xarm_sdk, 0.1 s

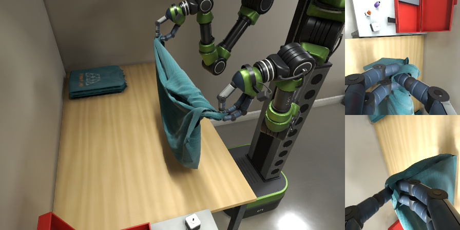R 606 -129 1274, 58 3 -81, -80 15 -57, 2, tips 0 -20 143, 12 -1 144, -12 -2 144. L 578 445 1275, 59 2 -81, 80 -14 58, 0, tips 0 -4 142, 12 -13 143, -12 -5 146. Base. Camera 869 921 1716, -22 -74 -64, -96 28 1
right.set_servo_cartesian([605.7, -129.1, 1274.0, -144.7, 6.4, -96.2])
right.set_gripper_position(13)
right.move_thumb(0.0, -20.4, 143.4)
right.move_index(11.5, -1.1, 144.3)
right.move_middle(-11.5, -1.6, 144.4)
left.set_servo_cartesian([578.0, 445.1, 1275.2, 144.5, -5.7, 84.3])
left.set_gripper_position(0)
left.move_thumb(0.0, -3.8, 141.8)
left.move_index(11.5, -12.8, 143.3)
left.move_middle(-11.5, -5.5, 146.4)
base.move(0.0, 0.0, 0.0)

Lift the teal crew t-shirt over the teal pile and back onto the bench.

right.set_servo_cartesian([605.9, -129.3, 1274.3, -144.6, 6.4, -96.2])
right.set_gripper_position(0)
right.move_thumb(0.0, 8.4, 128.5)
right.move_index(11.5, -22.4, 130.9)
right.move_middle(-11.5, -22.8, 131.4)
left.set_servo_cartesian([578.0, 445.3, 1275.4, 144.5, -5.7, 84.5])
left.move_thumb(0.0, -27.6, 124.1)
left.move_index(11.5, 1.0, 137.2)
left.move_middle(-11.5, 20.6, 131.3)
base.move(0.2, -0.2, 0.0)
